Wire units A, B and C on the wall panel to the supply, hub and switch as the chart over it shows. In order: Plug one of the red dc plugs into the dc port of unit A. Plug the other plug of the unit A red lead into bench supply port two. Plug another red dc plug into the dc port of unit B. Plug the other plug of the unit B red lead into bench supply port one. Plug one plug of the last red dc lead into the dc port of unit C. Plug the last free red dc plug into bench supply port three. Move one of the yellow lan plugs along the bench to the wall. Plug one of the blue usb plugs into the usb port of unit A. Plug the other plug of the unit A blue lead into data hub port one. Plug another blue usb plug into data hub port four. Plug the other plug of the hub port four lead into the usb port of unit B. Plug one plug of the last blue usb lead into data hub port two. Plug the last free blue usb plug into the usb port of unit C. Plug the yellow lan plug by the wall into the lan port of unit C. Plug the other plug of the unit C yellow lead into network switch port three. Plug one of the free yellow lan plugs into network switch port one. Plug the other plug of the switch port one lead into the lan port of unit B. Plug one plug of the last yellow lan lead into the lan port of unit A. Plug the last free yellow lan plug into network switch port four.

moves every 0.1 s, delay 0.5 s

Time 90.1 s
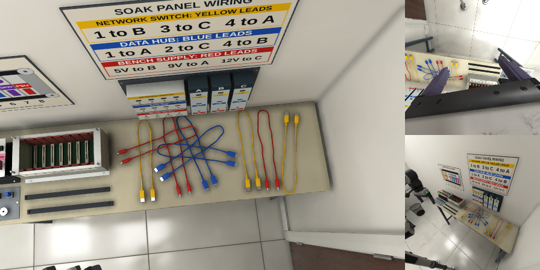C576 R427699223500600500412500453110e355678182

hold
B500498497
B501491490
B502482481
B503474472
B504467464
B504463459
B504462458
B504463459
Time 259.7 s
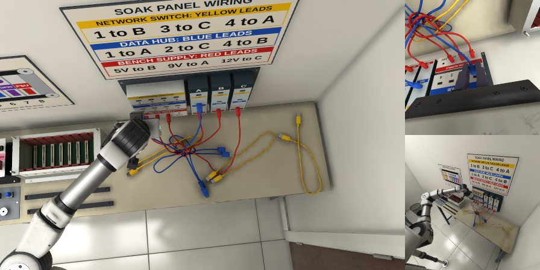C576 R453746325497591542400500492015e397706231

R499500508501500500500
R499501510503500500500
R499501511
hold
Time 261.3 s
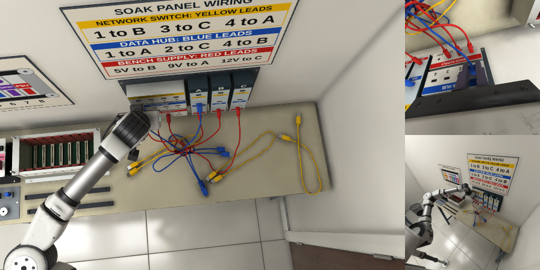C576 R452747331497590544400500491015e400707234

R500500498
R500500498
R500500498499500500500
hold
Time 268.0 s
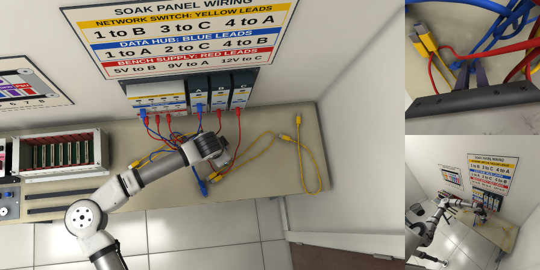C576 R510792314519597514442500581015e421729257

R500490499
R501483493500499499500
R501478485501497499500
R501473476502493498500
R501470472504489496500
R499465480505484494500e480488485
R495460492507479492500
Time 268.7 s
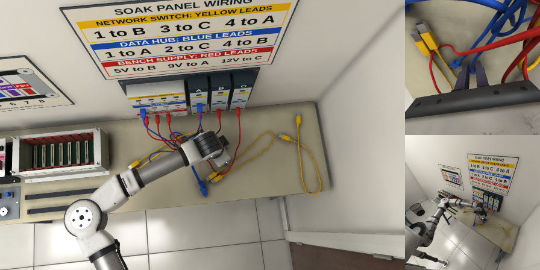C576 R510790314519597514442500582015e421728257

R486459501510475492500
R477461503512472492500
R465464502514469493500
R457466503515468494500
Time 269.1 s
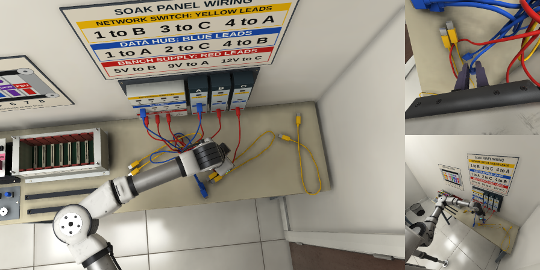C576 R510779305521596519435499576015e416722254

R455468513515469496500e482486477
R458472525514472497500
R465480537511478499500
R472488543508484500500
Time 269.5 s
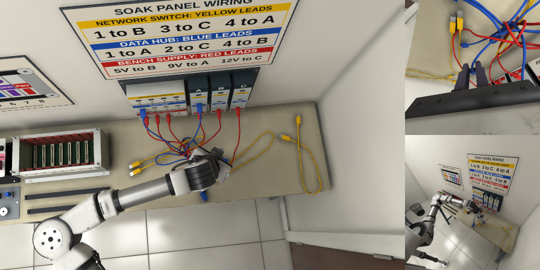C576 R505763304521589540413499549015e408716246

R482494540505490501500
R490498532503495501500
R495499521
R498500513
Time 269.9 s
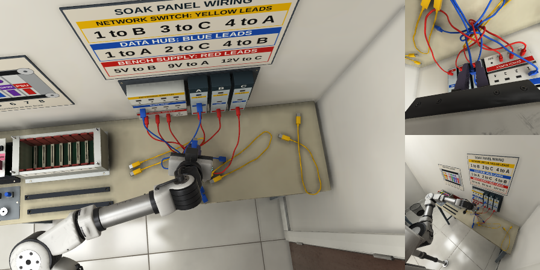C576 R487750309505577563400500507015e401709237

hold
hold
R500500500
hold
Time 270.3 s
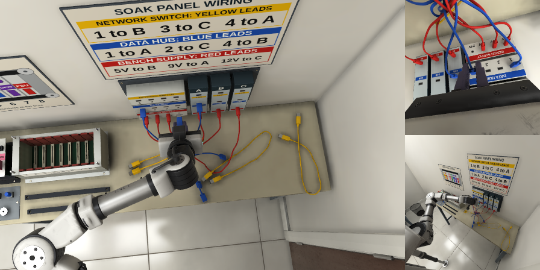C576 R479746325493572569400500491015e404708240

hold
hold
R500503502498499499500
R500505504497499499500
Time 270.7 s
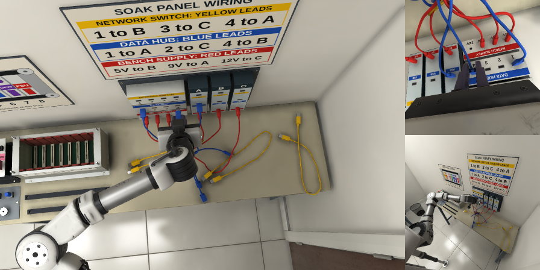C576 R478746328493572570400500491015e404708241

R500505505
R499502504499500500500
R499500503
R500499503
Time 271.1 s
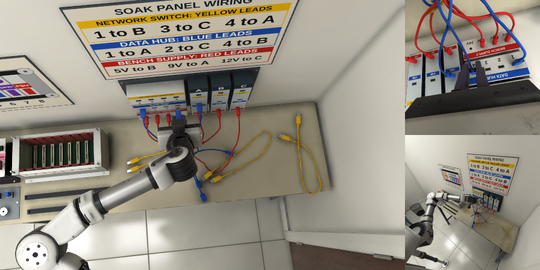C576 R478746328493572570400500491015e404708241

R500500505
R499500506e502504503
R499501508501500500500
R498501510
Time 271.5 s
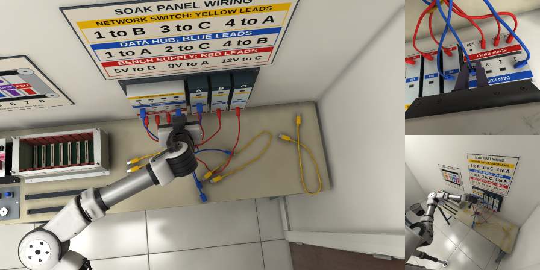C576 R478748330493574567401500490015e405709242

R498501512502500500500
R498502513503500500500
hold
hold
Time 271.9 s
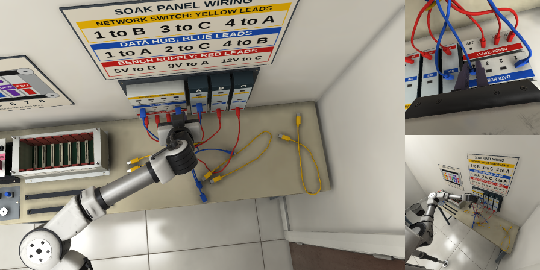C576 R478748331493574567401500490015e406709242

R499501509
R498501511
R498502513503499501500
R498502515
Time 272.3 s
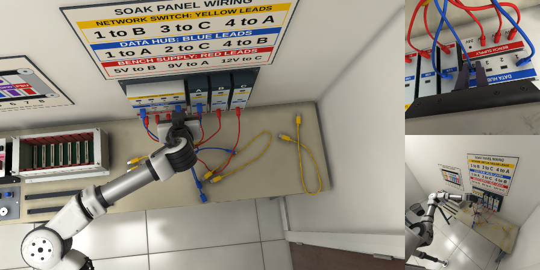C576 R478748333493573568400500490015e406710243

R498502515503500500500
R498501512
R499501506501500499500
R499501502499499499500
R500501501
